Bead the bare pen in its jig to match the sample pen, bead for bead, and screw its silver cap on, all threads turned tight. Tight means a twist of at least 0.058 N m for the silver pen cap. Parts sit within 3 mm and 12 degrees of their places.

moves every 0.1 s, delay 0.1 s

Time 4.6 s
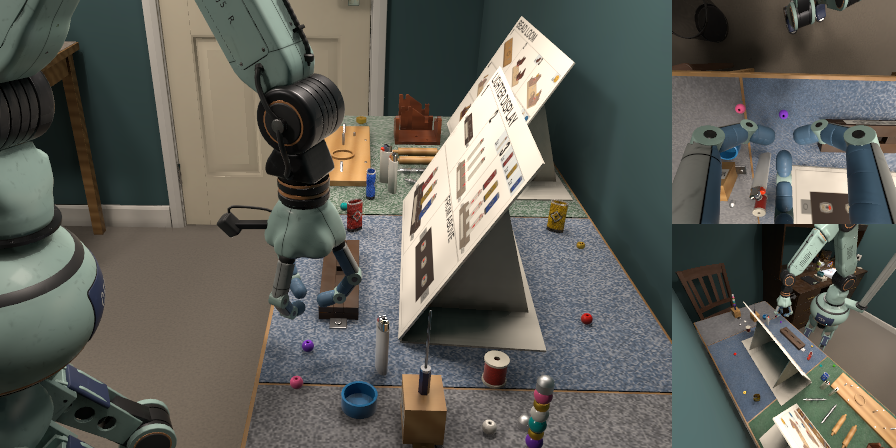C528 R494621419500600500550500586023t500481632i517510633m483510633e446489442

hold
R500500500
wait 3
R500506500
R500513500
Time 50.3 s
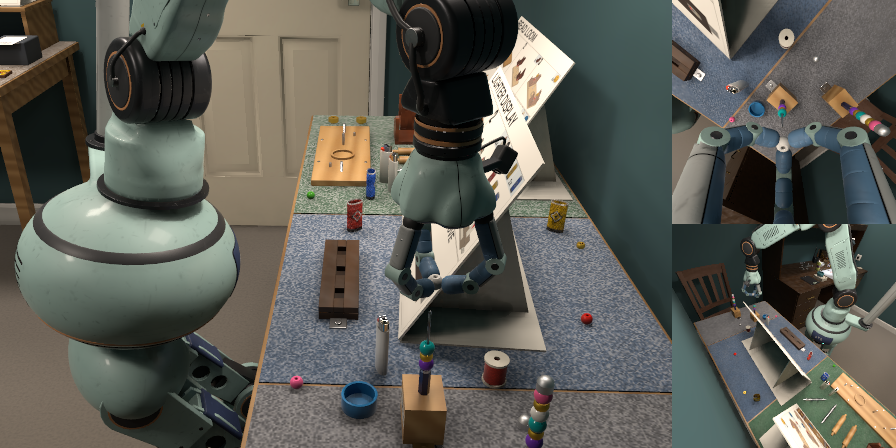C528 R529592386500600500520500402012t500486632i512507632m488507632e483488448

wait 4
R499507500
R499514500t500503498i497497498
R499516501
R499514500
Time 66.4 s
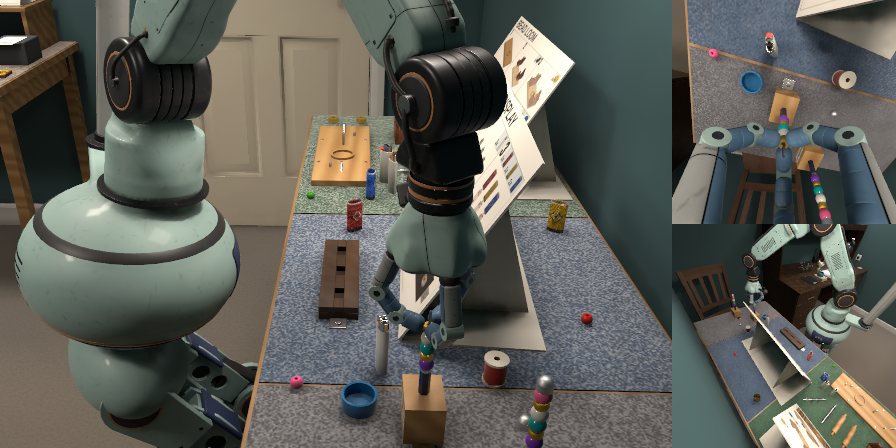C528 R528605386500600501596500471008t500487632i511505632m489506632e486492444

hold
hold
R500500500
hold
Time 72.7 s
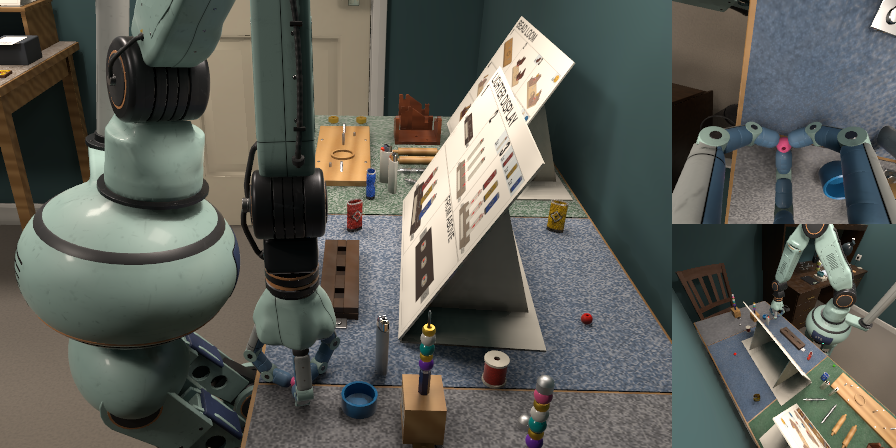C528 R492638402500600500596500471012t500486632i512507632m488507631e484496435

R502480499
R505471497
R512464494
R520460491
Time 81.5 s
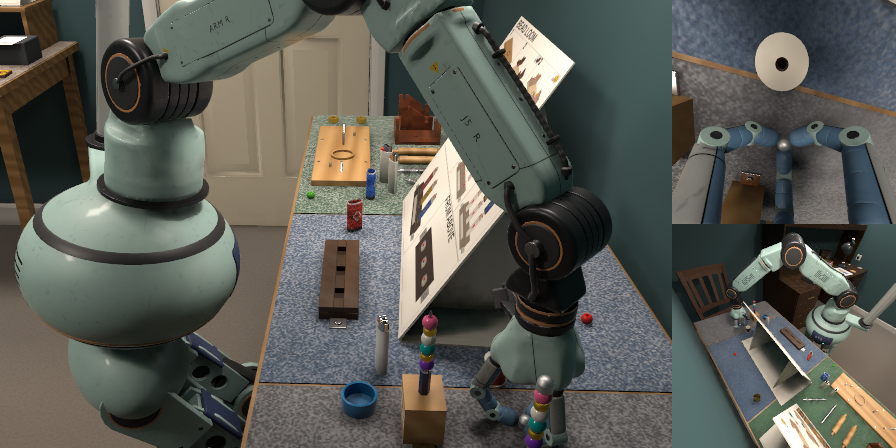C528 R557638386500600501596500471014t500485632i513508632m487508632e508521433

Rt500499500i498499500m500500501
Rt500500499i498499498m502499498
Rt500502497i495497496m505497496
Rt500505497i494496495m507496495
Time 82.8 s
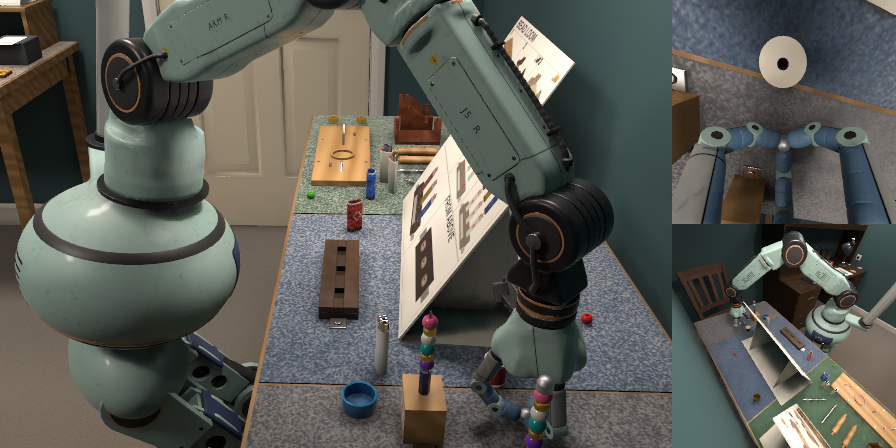C528 R557635386500600500596500473010t500487632i511506631m489506632e508520434

R498474500500486500500
R498476500500483500500
R498478500500482501500
R498480500500482501500
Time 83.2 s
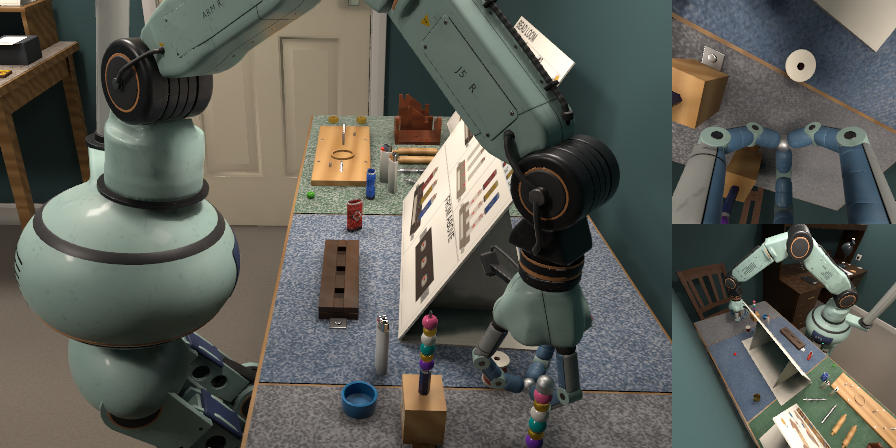C528 R556624386500600500600500494010t500487632i511506631m489506632e505513436

R497481500500481500500
R496482500500482500500
R496483500500482500500
R496483499500482500500
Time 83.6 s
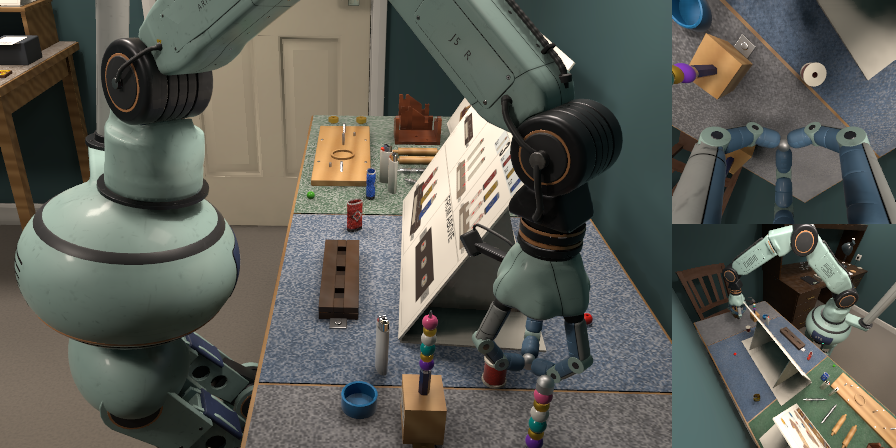C528 R555616386500600500598500522010t500487632i511506631m489506632e502509438

R495484500500482500500
R495484500500482501500
R494485500500482501500
R494485500500482500500
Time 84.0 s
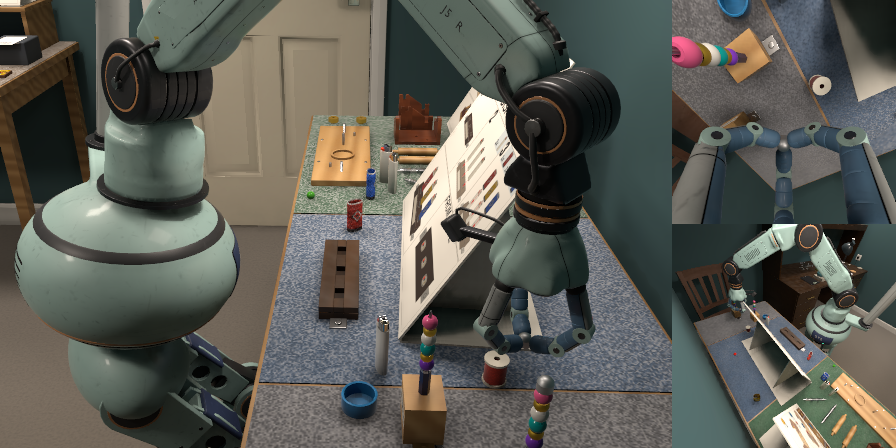C528 R553609386500600500588500548010t500487632i511506631m489506632e499505440

R493486500500482500500
R493486500500482500500
R493486500500482500500
R492487500500482500500
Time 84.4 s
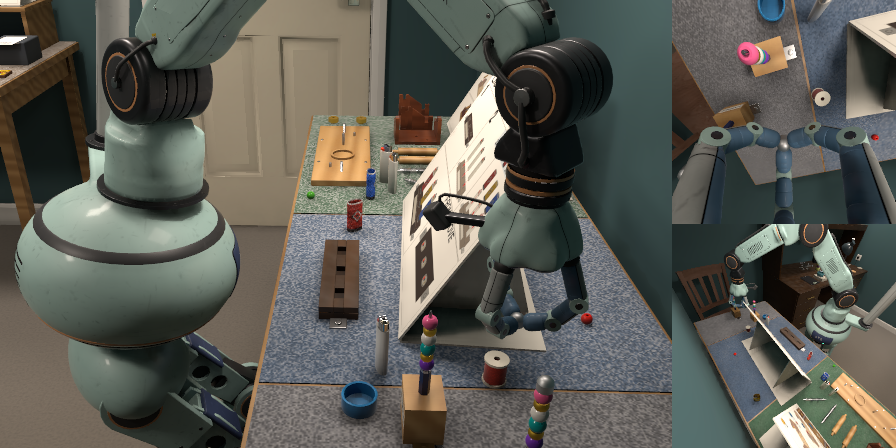C528 R550602386500600500571500570010t500487632i511506631m489506632e496501442

R491487500500482501500
R491487500500482501500
R491487500500482500500
R489488500500481500500
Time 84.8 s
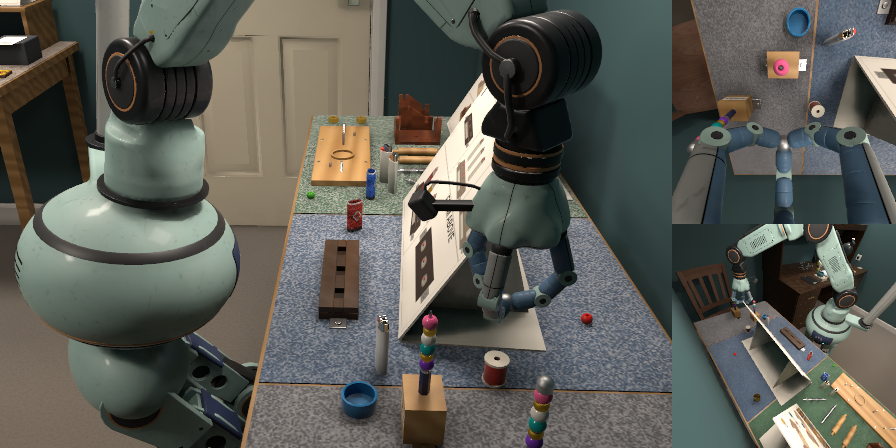C528 R546597386500600500549500587010t500487632i511506631m489506632e493497443

R488488500500482500500
R488488500500482500500
R487489500500482501500
R486489500500482501500
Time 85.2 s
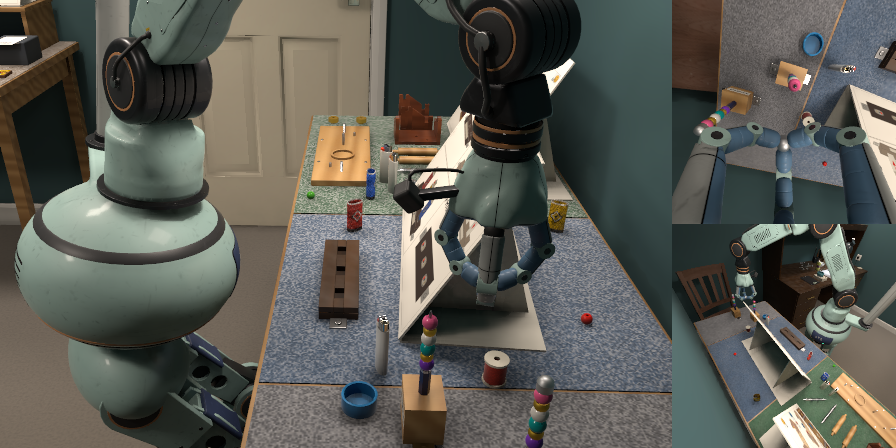C528 R541592386500600500523500597010t500487632i511506631m489506632e489493445

R486489500500482500500
R484489500500481500500
R482492500500482500500
R481497500501482500500
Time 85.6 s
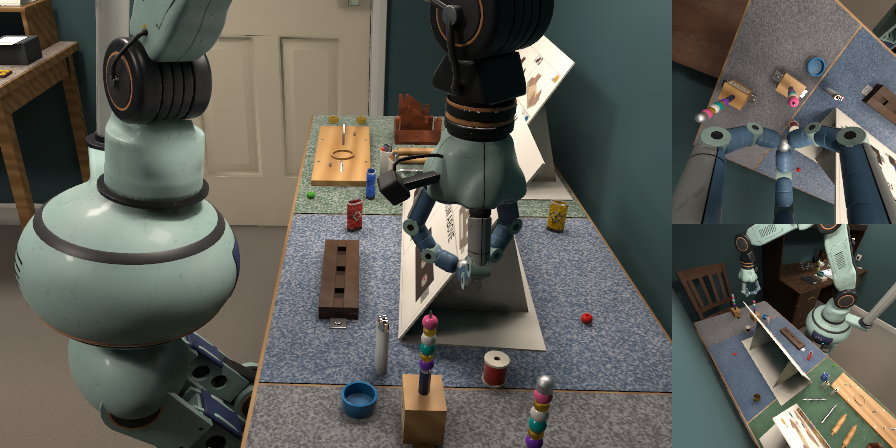C528 R534587386500600500495500600010t500487632i511506631m489506632e485489448

R484507500500483501500
R489516500500485501500t500504497i495497497m505497496
R494518500500490500500
R498513500
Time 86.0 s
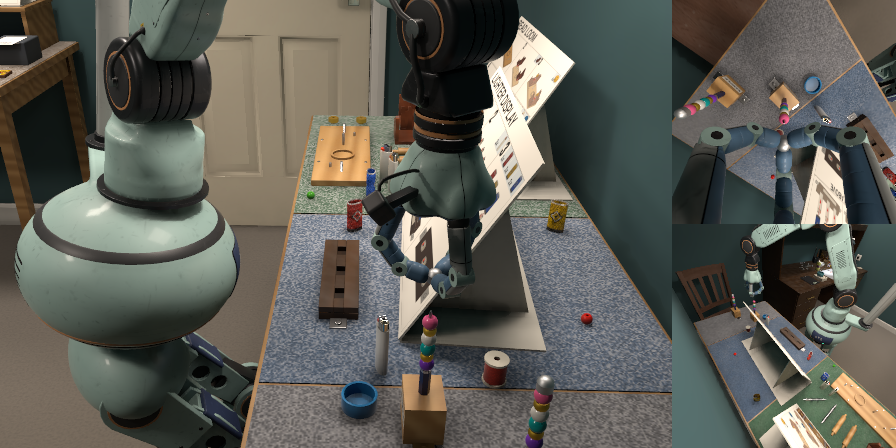C528 R528591386500600501471499596010t500487631i511506631m489506631e482488448

hold
hold
R500500500
hold
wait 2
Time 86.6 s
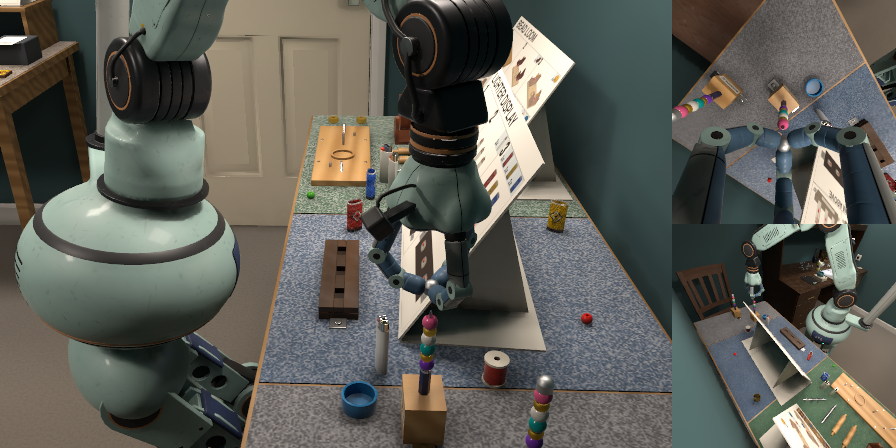C528 R528593386500600500470500595010t500487631i511506631m489506631e483488447

hold
R501506499500494500500
R501511499500489500500
R501511499500489500500
R500509500500492500500
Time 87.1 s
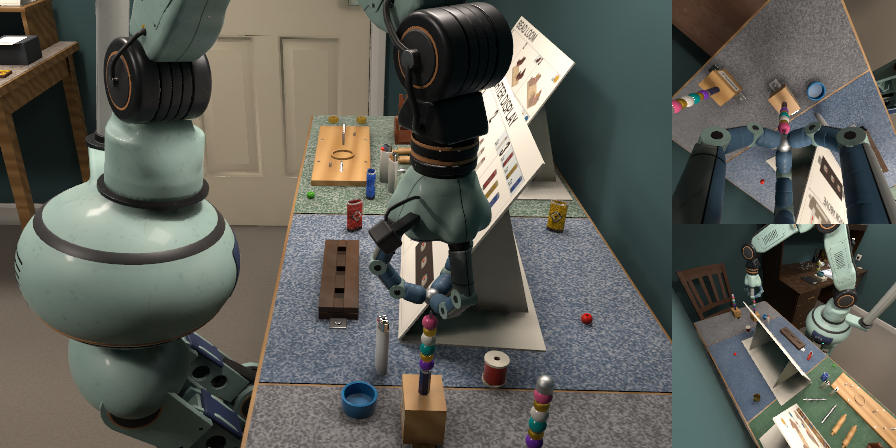C528 R528596386500600500461500592010t500487631i511506631m489506631e484489446

R499507500
R500506500
R500506500
R500505500
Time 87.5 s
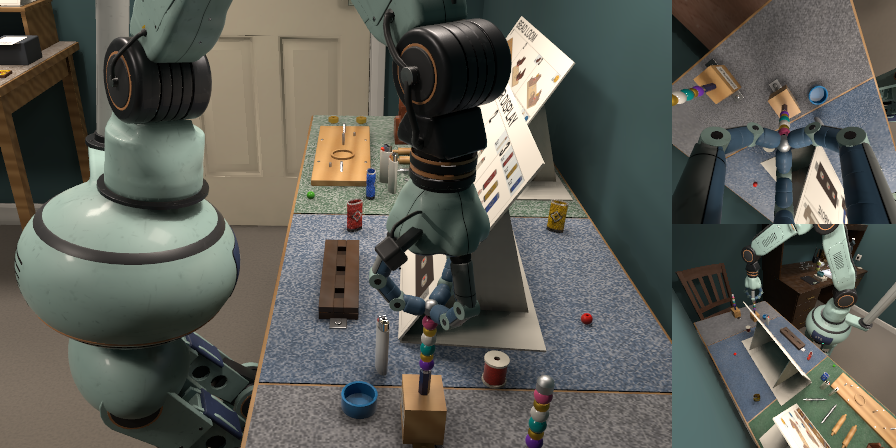C528 R528599386500600500456500590010t500487631i511506631m489506631e485490445

hold
R500501500
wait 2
R500500500500512500500
R500500500500526500500
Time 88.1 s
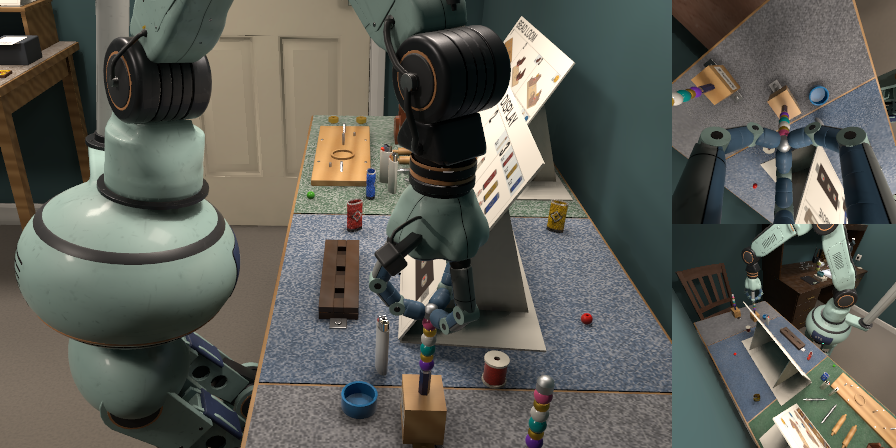C528 R528600386500600500456500590010t500487631i511506631m489506631e485491445

R500500500500539500500
R500500500500547500500
R500500501500551500500
R500500501500551500500
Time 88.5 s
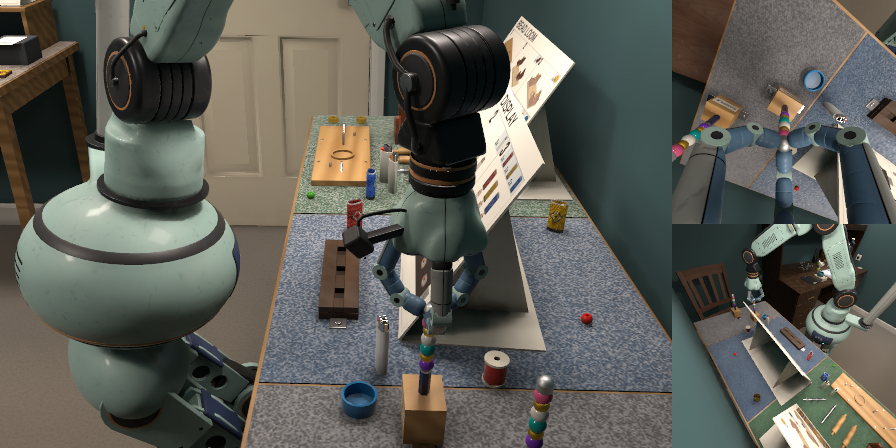C528 R528600386500600500509500600010t500487631i511506631m489506631e485491445

R500500500500552500500
R500500500500553500500
R500500500500552500500
R500500500501553500500
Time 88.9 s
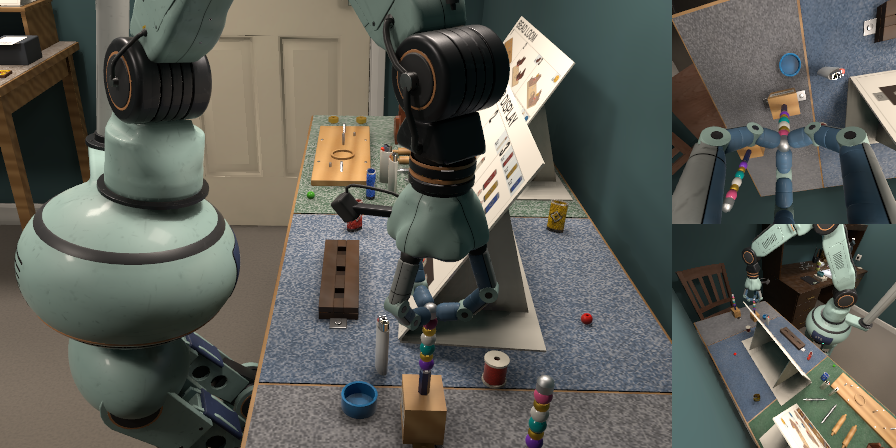C528 R528600386500600500577500564010t500487631i511506631m489506631e485490445

R500500500501552500500
R500500500500552500500
R500500500500552500500
R500500500500553500500
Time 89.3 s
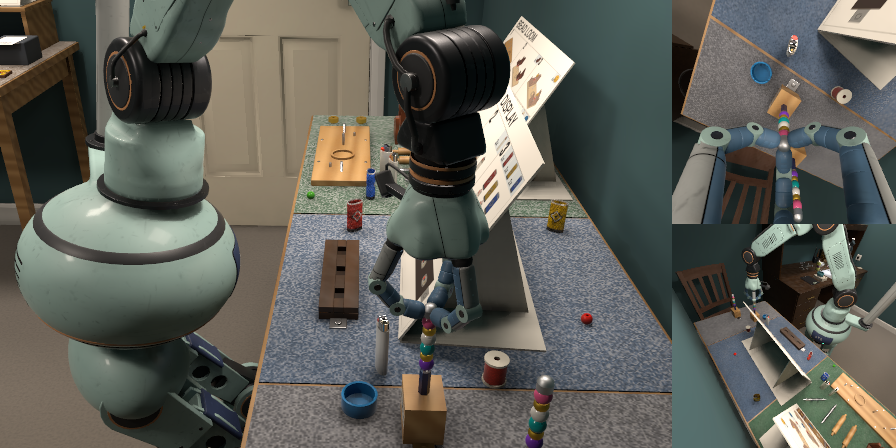C528 R528600386500600500600500491010t500487631i511506631m489506631e485491445

R500500500500553500500
R501500500500553500500
R501500500500552500500
R500500500500552500500
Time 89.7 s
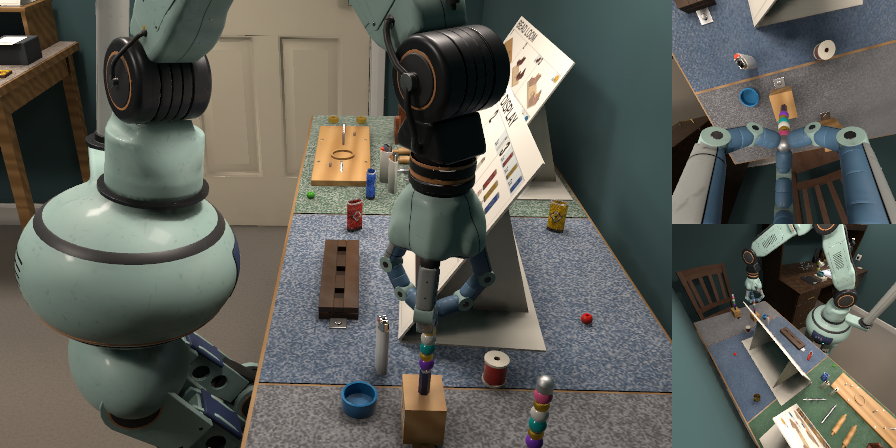C528 R528600386500600500563500422010t500487631i511506631m489506631e485491445

R500500500500552500500
R500500500500553500500
R500500499500553500500
R500500499500552500500
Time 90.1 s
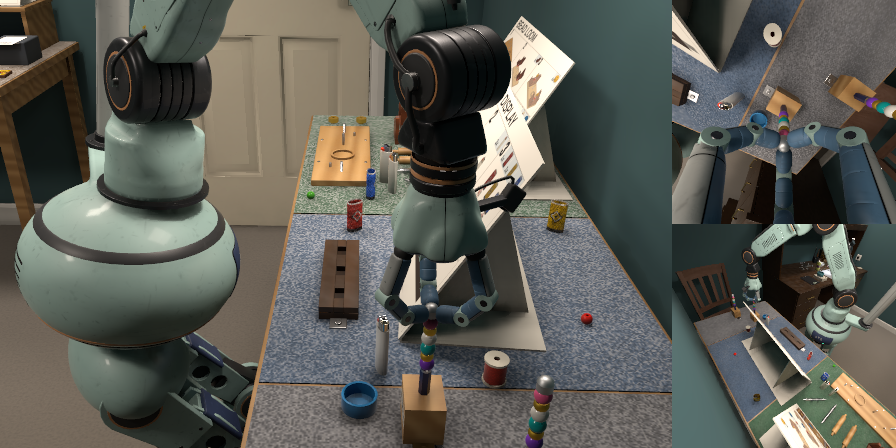C528 R528600386500600500489500401010t500487631i511506631m489506631e485491445

R500500500500552500500
R500500500500553500500
R500500500500553500500
R500500500500553500500
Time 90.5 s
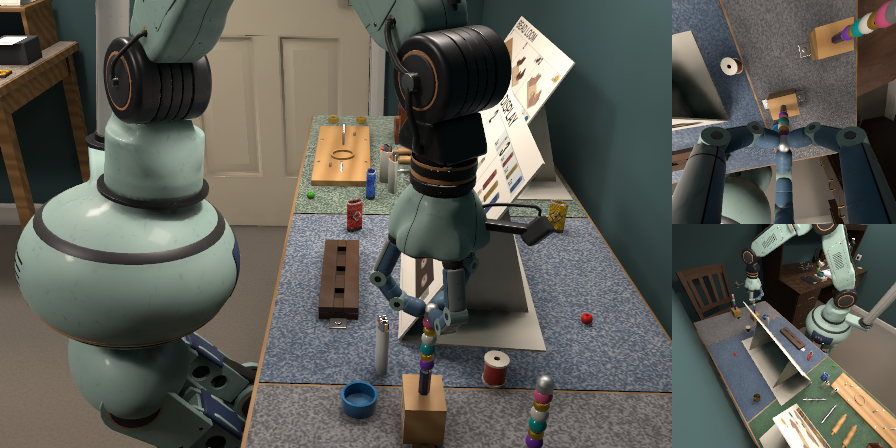C528 R528600386500600500416500446010t500487631i511506631m489506631e485491445

R500500500500552500500
R500500500500553500500
R500500500500553500500
R500500500500551500500
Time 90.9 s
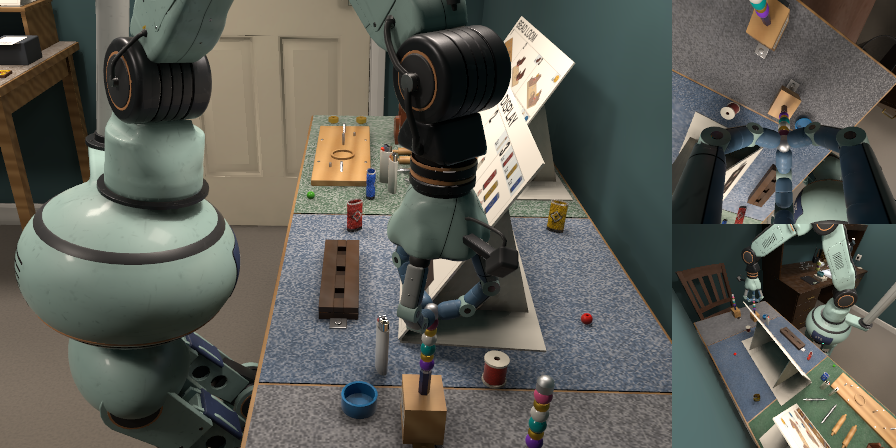C528 R528600386500600500401500513010t500487631i511506631m489506631e485491445

R500500500500542500500
R500500499500532500500
R500500499500518500500
R500500500
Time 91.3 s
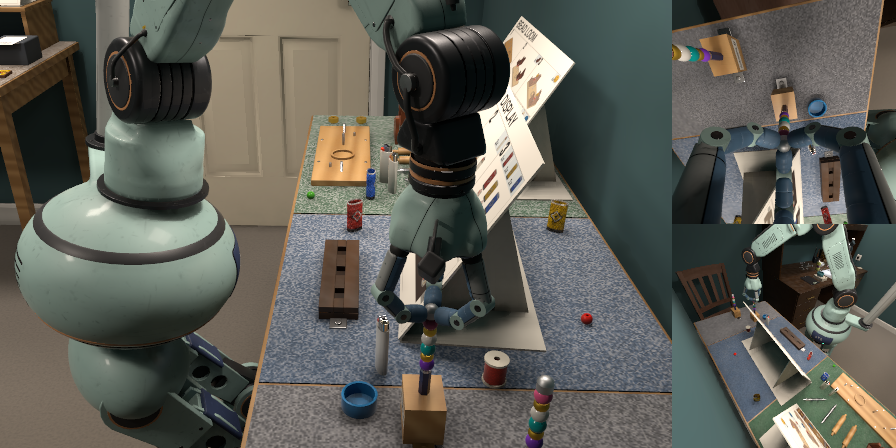C528 R528600386500600500428500569010t500487631i511506631m489506631e485491445

hold
hold
R500500500500498500500t500503498i496497497m504497498
R500500500500496500500t500501499i499499499m501499499
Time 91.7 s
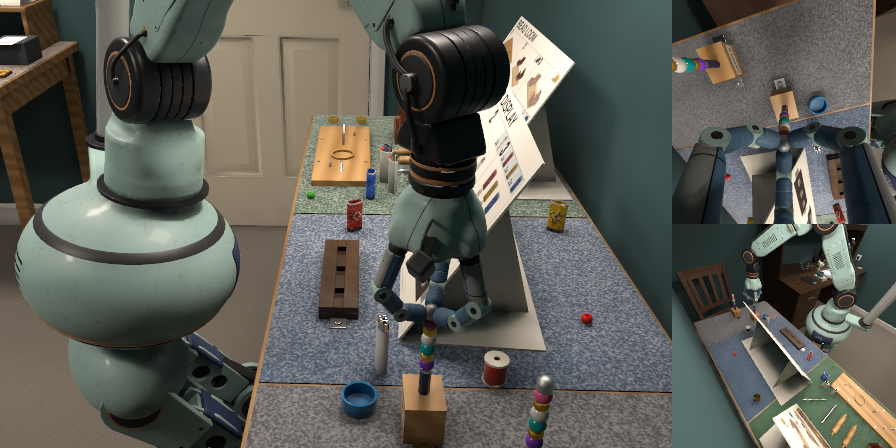C528 R528600386500600500432500573010t500487631i511506631m489506631e485491445

R500500500500490500500t500499500i501501500m499501500
R500500500500483500500t500497500i503502500m497502500
R500500500500472500500t500496500i503502500
R500500500500461500500t500497500
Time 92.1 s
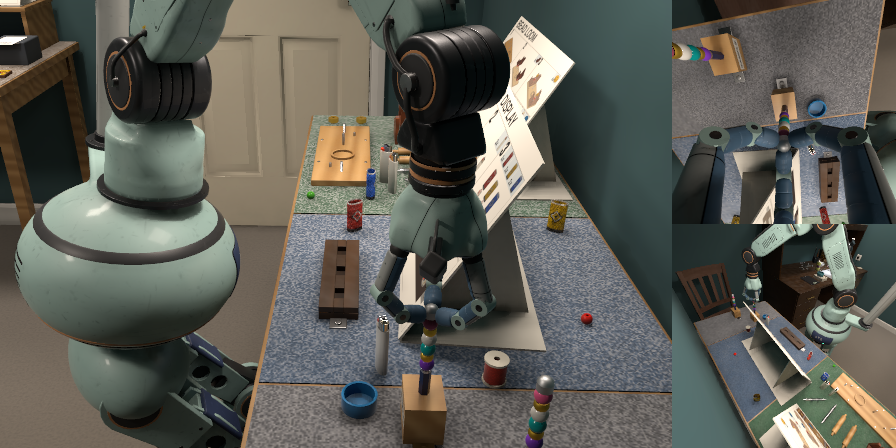C528 R528600386500600500421500562013t500485631i513507632m487507631e485491445

R500500500500453500500i502501500m498501500
R500500500500449500500t500499501i502501501m498501501
R500500500500446500500t500499501
R500500500500447500500t500499501m499501501
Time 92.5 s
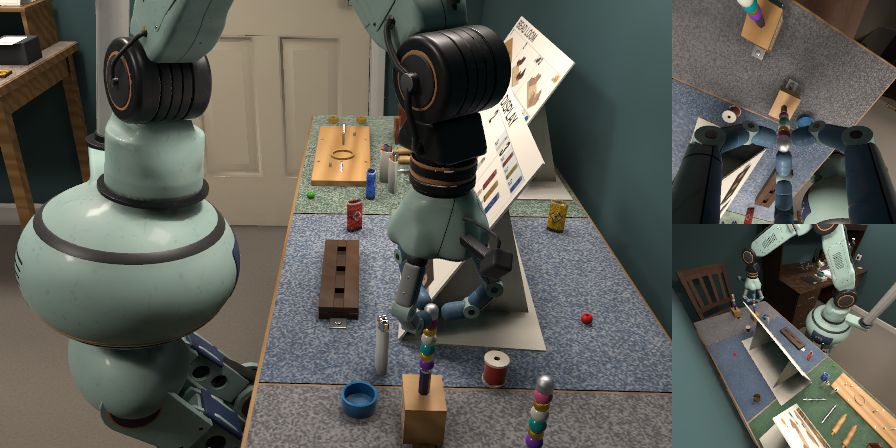C528 R528600386500600500401500489020t500482632i516509632m485509632e485491445

R500500500500447500500
R500500500500447500500
R500500500500447500500
R500500500500446499500
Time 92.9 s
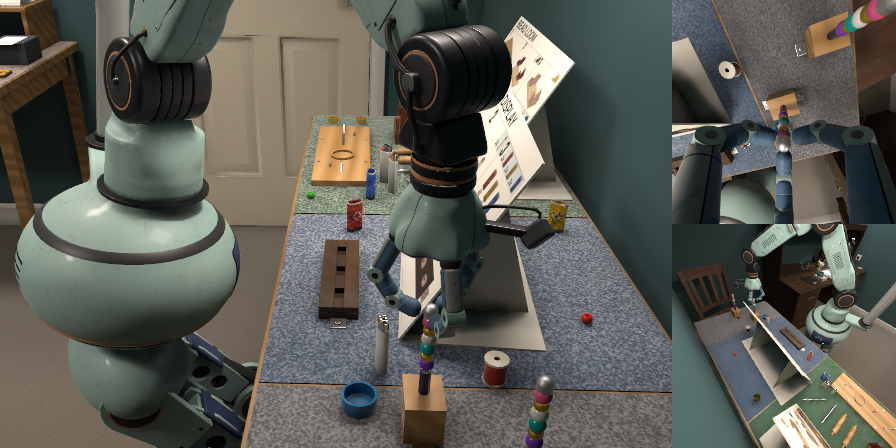C528 R528600386500600500431500428021t500481632i516509632m484509632e485491445

R500500500500446499500
R500500500500446500500
R500500500500446500500
R500500500500448500500
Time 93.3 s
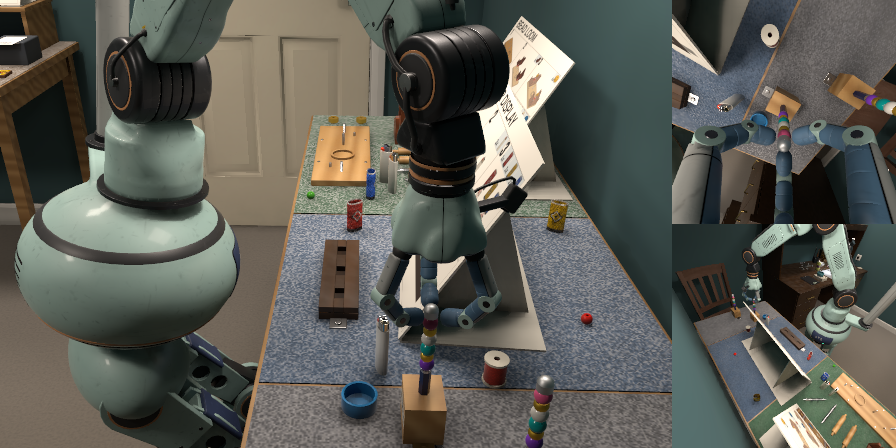C528 R528600386500600500506500400021t500481633i516509632m484509632e485491445

R499500500500446500500m499500500
R500500500500447500500
R500500500500447500500
R500500500500447500500
